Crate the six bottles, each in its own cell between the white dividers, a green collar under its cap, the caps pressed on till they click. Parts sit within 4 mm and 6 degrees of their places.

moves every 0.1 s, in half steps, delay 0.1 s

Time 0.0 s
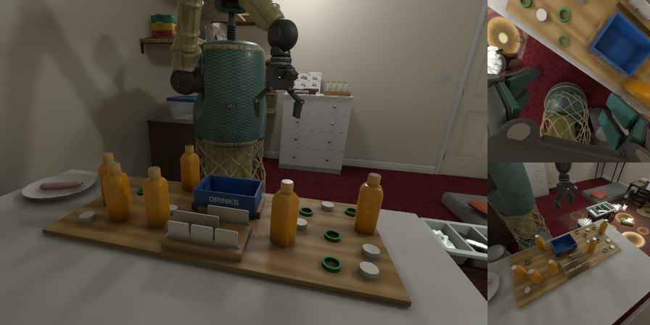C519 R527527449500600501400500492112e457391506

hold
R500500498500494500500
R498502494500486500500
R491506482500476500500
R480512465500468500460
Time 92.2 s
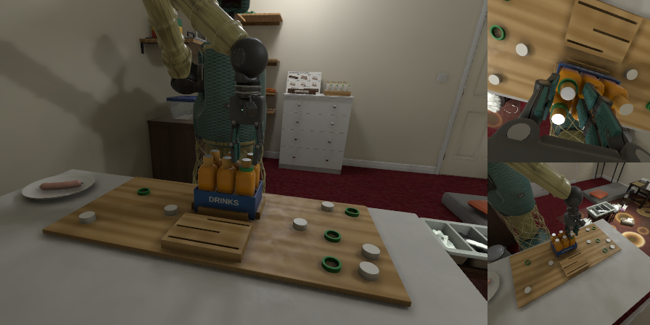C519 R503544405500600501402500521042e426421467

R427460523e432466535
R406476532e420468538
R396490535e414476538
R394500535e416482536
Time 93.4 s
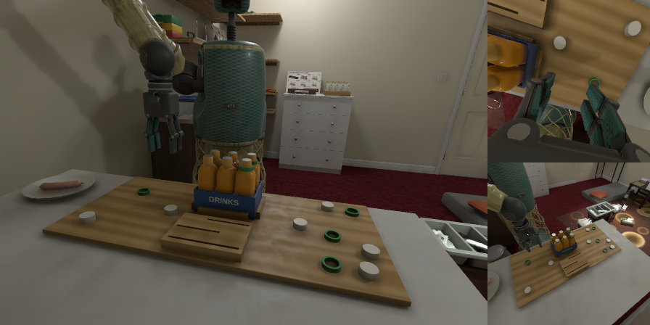C519 R443548425501600500402500521056e378412489

R423572526e462524500
R433580523e474528489
R449588518e491532476
R465586510e506532464
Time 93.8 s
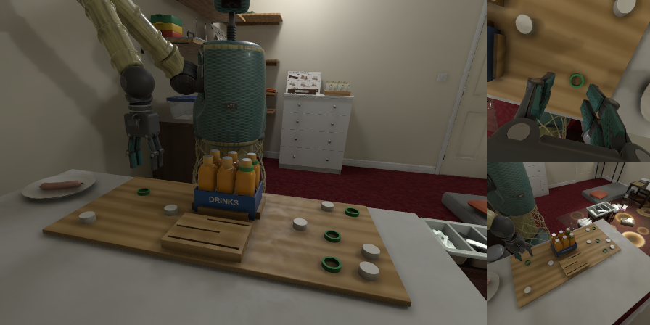C519 R427564431500600501402500521056e369418490

R482570505e514528465
R494548504e513520473
R500522502e511510486
hold
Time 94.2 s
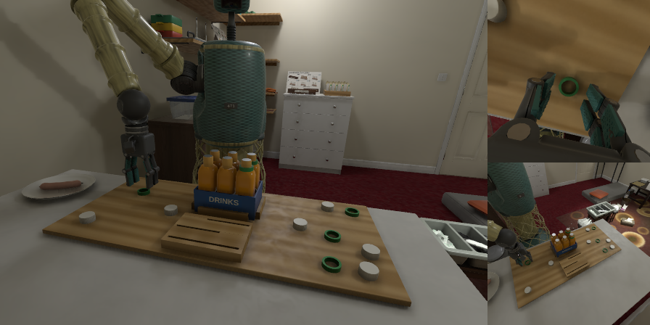C519 R423578432500600501402500522056e371424483

R500498500
hold
R500502500
R500508500
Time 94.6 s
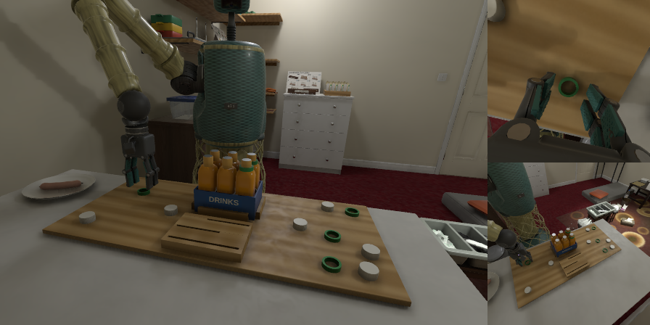C519 R423578432500600500402500522056e371424483

R500514500
R502520500
R502522500
R500518500
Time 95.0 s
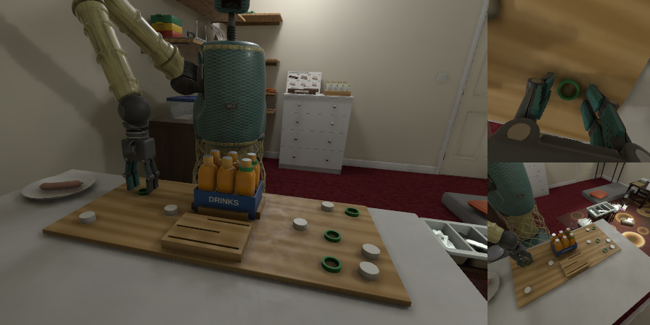C519 R423581432500600501402500521056e373425481

R500512500
hold
hold
R502500500500500500460
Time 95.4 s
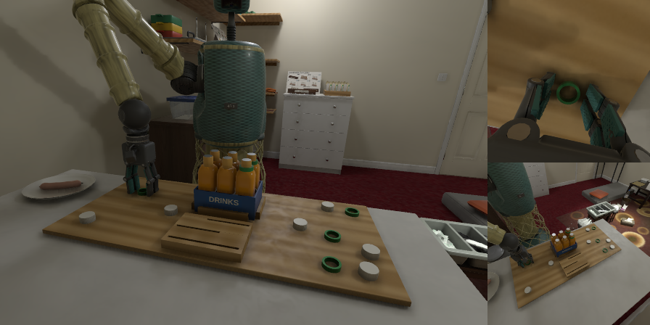C519 R423584432500600501402500522056e374427479

R500500500500500500460
R500500500500500500460
R500498500500500500463
hold
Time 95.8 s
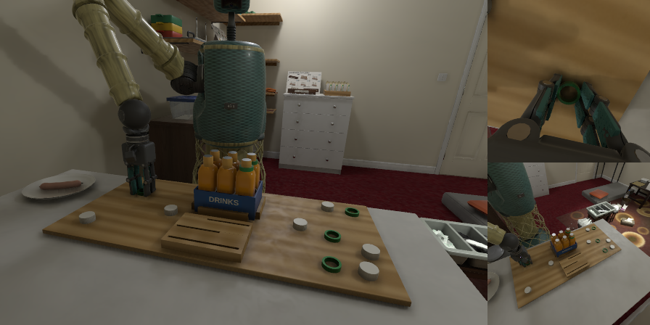C519 R423584432500600501402500521034e374427479

hold
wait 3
R504474500e487488515
R510446500e483476529
R528420497e492464536
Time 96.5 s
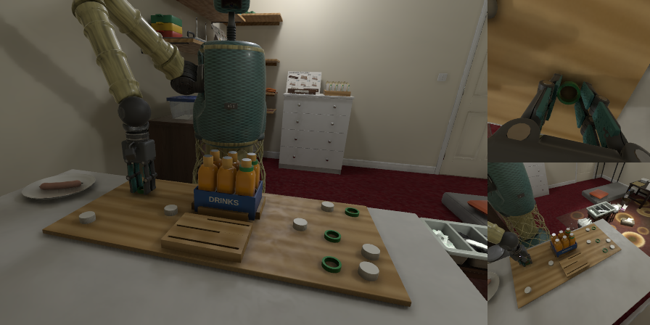C519 R423580432500600500402500521034e373426480

R550410494e507460532
R568410491e521460523
R577416489e531464515
R583424490e538470508
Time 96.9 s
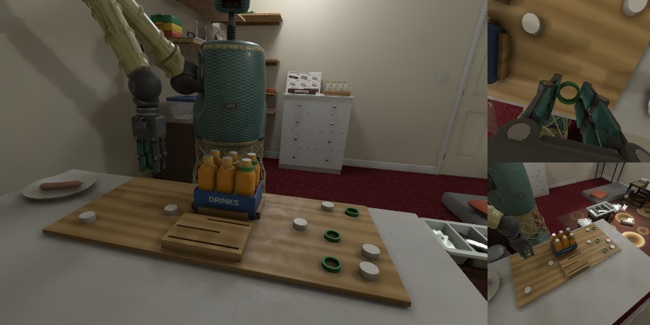C519 R435561430500600500402500522034e374417487

R589428490e542474504
R593432488e548476498
R595438486e552480494
R599446486e559484489
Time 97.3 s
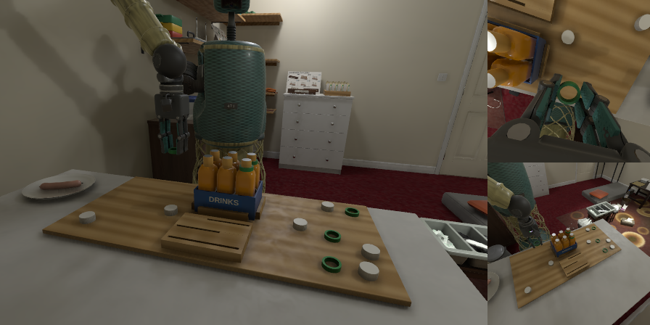C519 R454546428499600501402499521034e384411488

R601454487e563488485
R599472488e565494479
R591490488e563502475
R560512491e547510476
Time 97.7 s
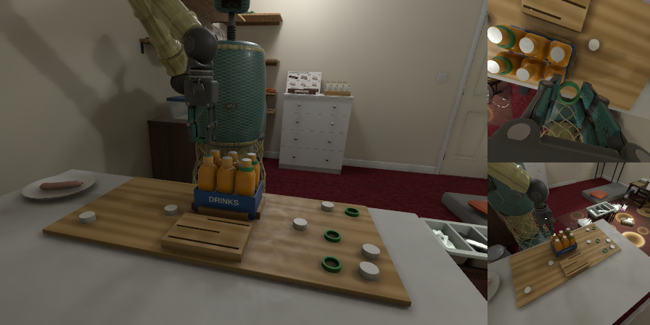C519 R475538425499600501402499522034e398408485

R528526497e527512479
R508520500
R502508500
hold
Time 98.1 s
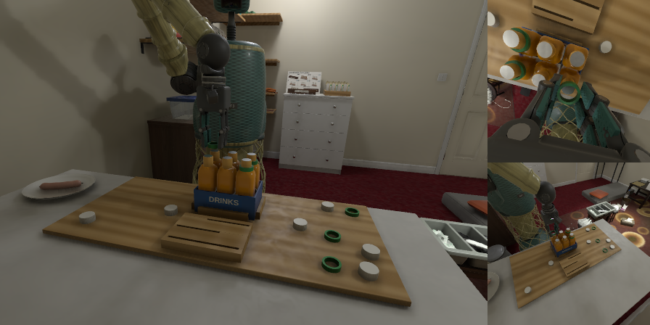C519 R481541424500600501402500522034e405410480

R500500500
hold
R500504500
R502510500
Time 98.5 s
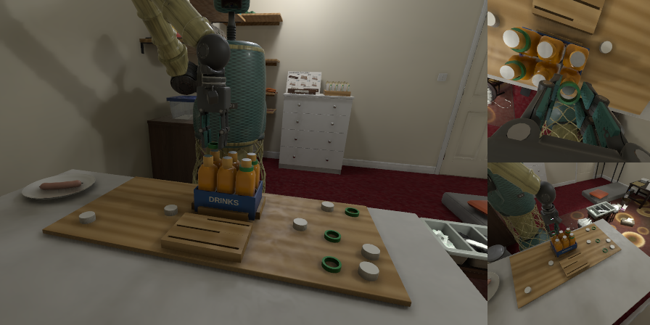C519 R481542424500600501402500521034e405410480

R502516500
R500520500
R500522502
R500524502
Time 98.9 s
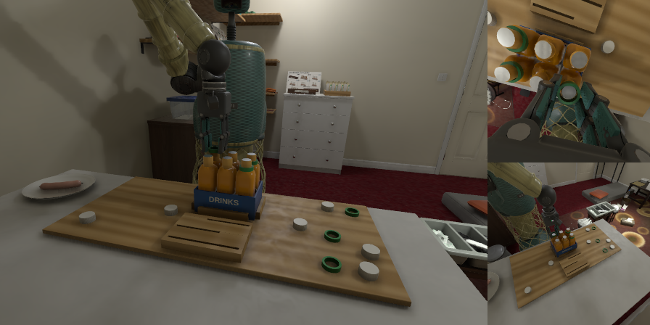C519 R481545424500600501402500521034e407411479

R500524500
R500520500
R500512500e500508494
R502506500500500500510e496506496
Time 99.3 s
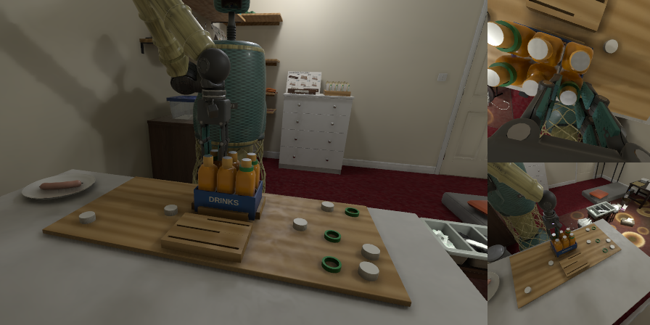C519 R481550424500600501402500521034e409412477

R502502500500500500508
hold
hold
hold
hold
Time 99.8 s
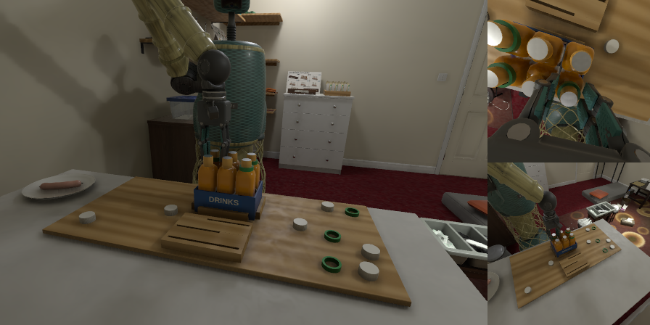C519 R481551424500600501402500521042e408413476

R500474502
R504450500
R520440491
R541446476500500500514e514496501
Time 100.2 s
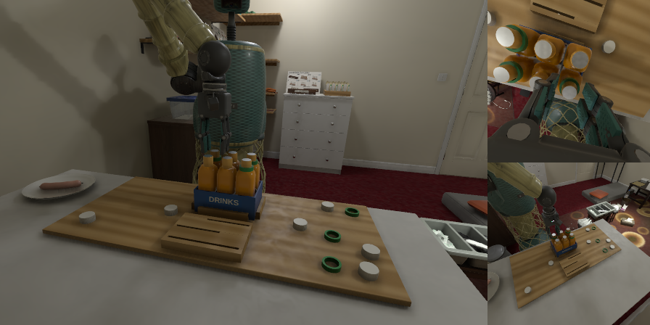C519 R482544424500600500402500521042e407411479

R568464459e539512482
R586480448e564522467
R599494444e578532462
R601502443e582538460
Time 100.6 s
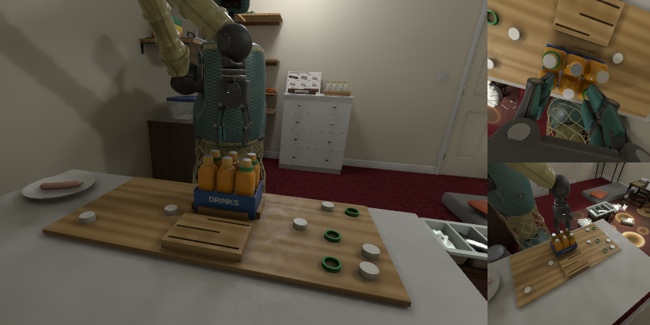C519 R497536415500600501402499521056e415412476

R599512442e584544460
R597516442e584548462
R597524444e584556462
R595530444e584562464
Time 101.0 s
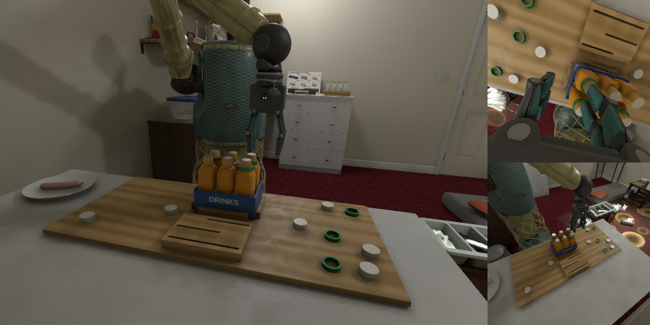C519 R518539402499600501402499521056e433422467

R593538446e586568466
R591544446e585574470
R586554448e583582472
R582564452e581588474
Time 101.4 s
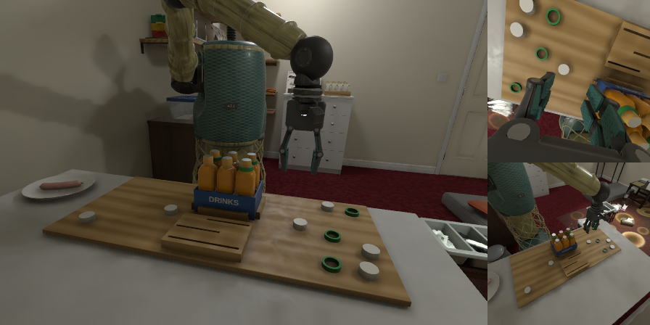C519 R540549389499600502402499521056e456442458

R574576457e577594477
R564584461e571596483
R549592470e557592487
R535592480e541582488
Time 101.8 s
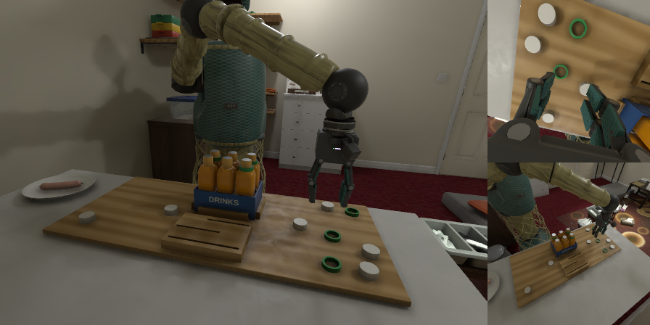C519 R553563382499600502402499521056e469457455

R517574489
R506552494
R500526498
hold
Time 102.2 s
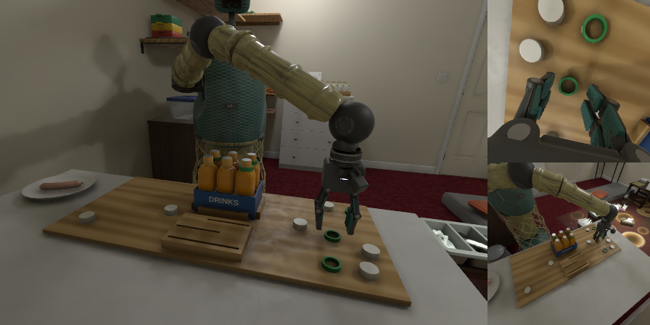C519 R557577379500600501402499521056e475471453

hold
hold
R500506498
R502514496
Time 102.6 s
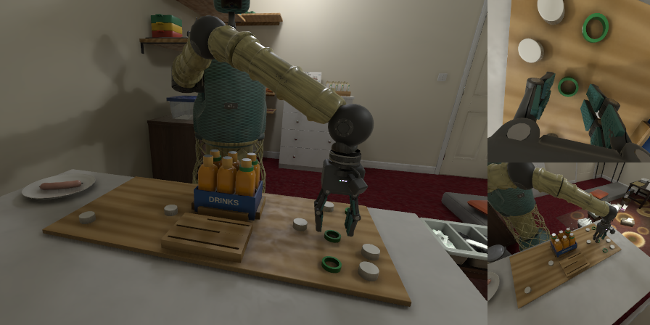C519 R557578379500600500402500521056e475472453

R502522498
R500524500
R500518500
R500512500
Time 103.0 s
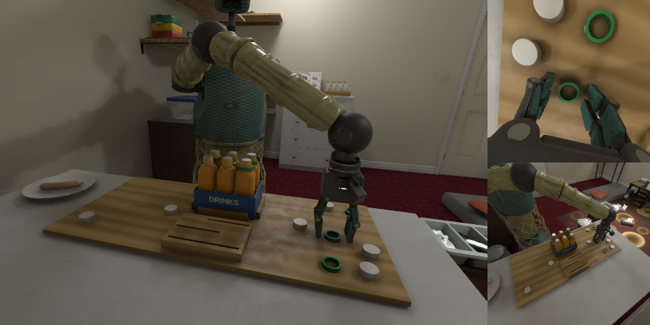C519 R557582379500600501402500521056e476475452

hold
hold
R500500500500500500460
R500500500500500500460
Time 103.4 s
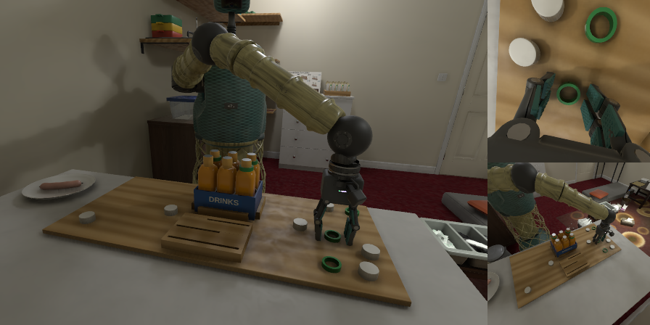C519 R557584379500600500402500521056e477476452

R500500502500500500460
R500498502500500500460
R500498500500500500490
R500500500500500500490
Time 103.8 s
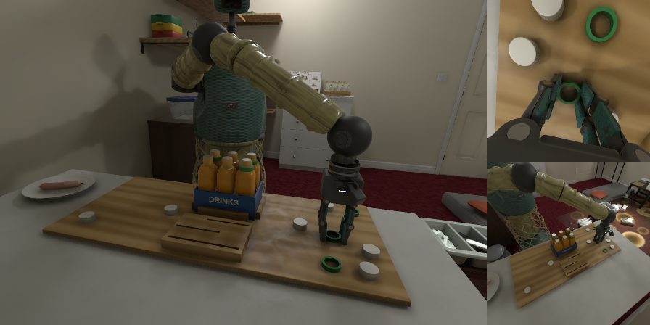C519 R557583379500600501402500521034e477476452

R500500500500500500490
hold
hold
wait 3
R498478502
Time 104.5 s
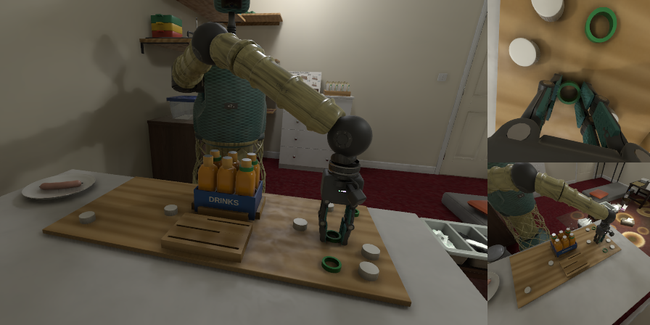C519 R557583379500600501402500521034e477476452

R496454502
R484426507
R471414515e458426506
R455410520e442416507
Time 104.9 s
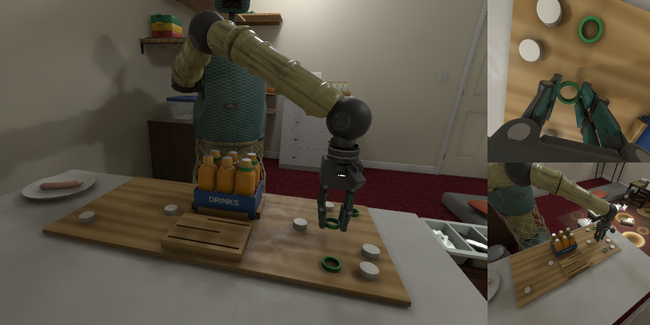C519 R555572380500600500402500521034e474468453

R441416525e436414509
R433424529
R429430531
R422438534
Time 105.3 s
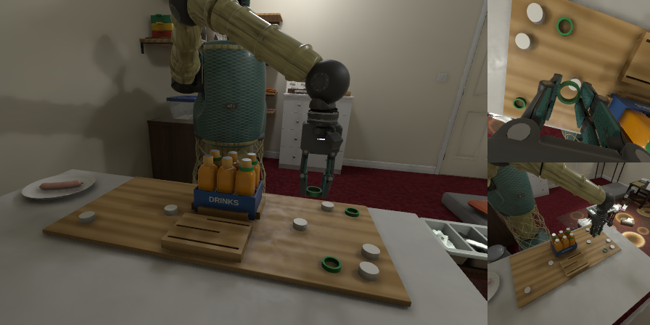C519 R542555386500600500402500521034e461449456

R418442536e421428522
R416448536e419436522
R414452536e419440526
R412458538e421442530
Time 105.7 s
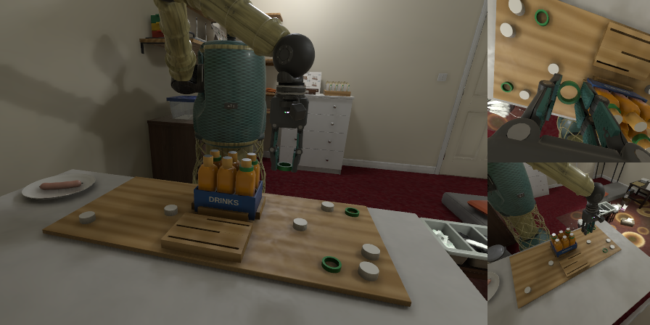C519 R522542394500600500402500521034e440429462

R410464540e418448532
R408472540e418454532
R406482540e420460532
R412498538e427472527
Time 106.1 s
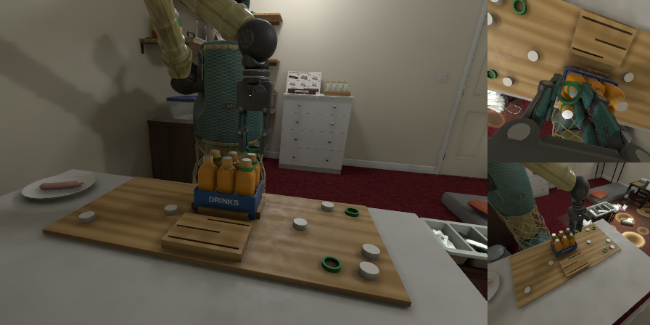C519 R505537402500600500402500521034e427421468

R422514534e439484519
R449526522
R477528511
R494520504
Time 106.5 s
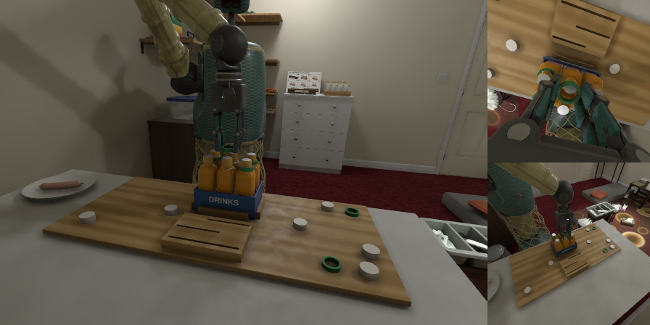C519 R492540408500600500402500521034e414417472

hold
hold
hold
R502504502
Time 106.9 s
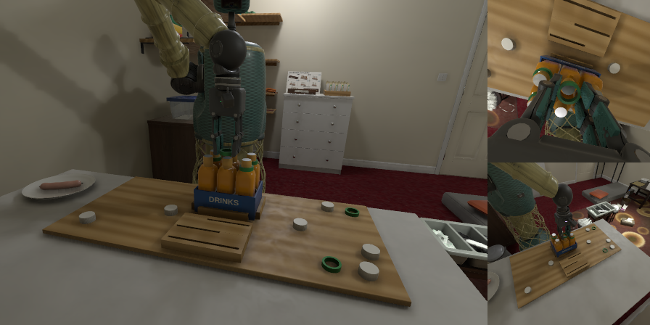C519 R491542408500600501402500521034e415417472

R502510502
R500516502
R500518502
R500522500
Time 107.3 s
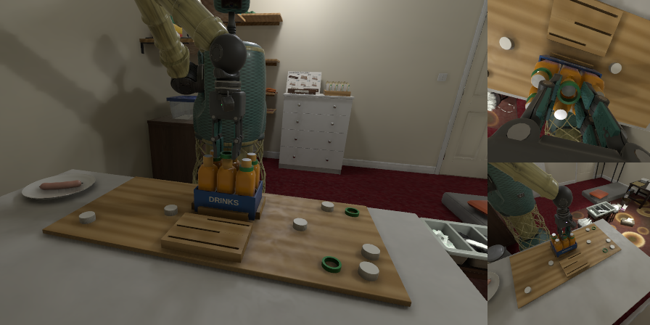C519 R491544409500600501402500521034e415418471

R500526500
R500524500e502512490
R500520500e500510492
R500512500e500508494
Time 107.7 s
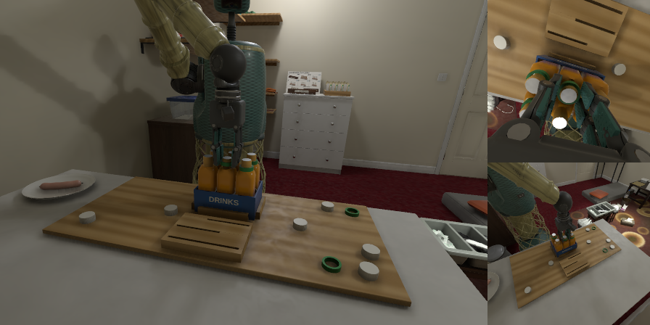C519 R491549409500600501402500521034e416420469

R500506500500500500510
R502500500500500500508
hold
R500500502
hold
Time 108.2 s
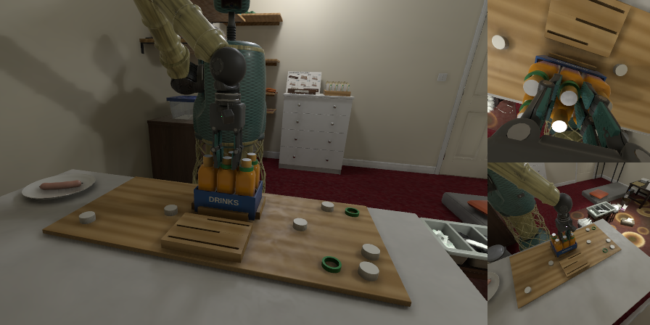C519 R491550408500600501402500521034e416421469

R500500500
hold
hold
R500474500
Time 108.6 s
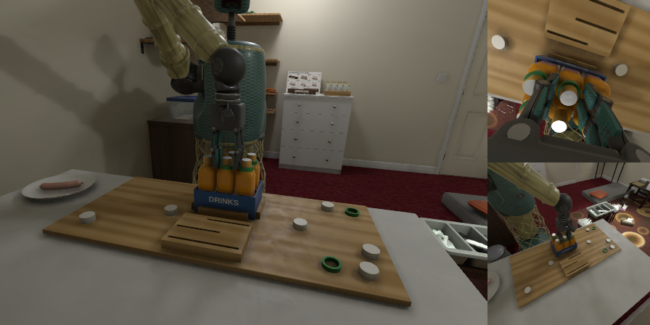C519 R491551408500600501402500521042e416421469

R502448498
R513432489e495480516
R529436475500500500514e508492506
R552462452e537514486
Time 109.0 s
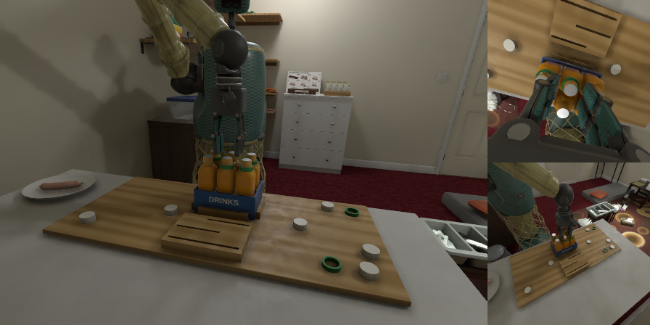C519 R493539407500600500402500521042e415418471

R571490433e562536465
R584514426e576554453
R581528426e580564454
R577540427e580572456
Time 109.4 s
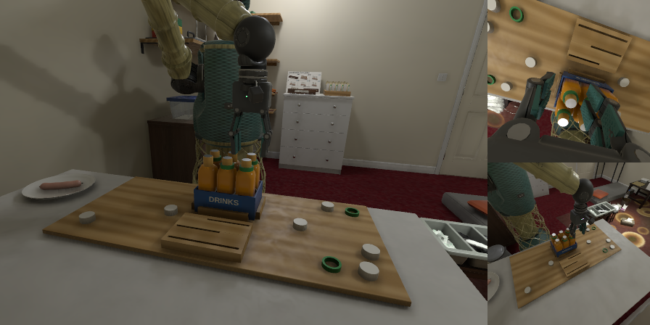C519 R508538393500600501402499521056e427424465

R577544427e580576460
R577550429e582582462
R573556431e582590466
R571560433e581598470
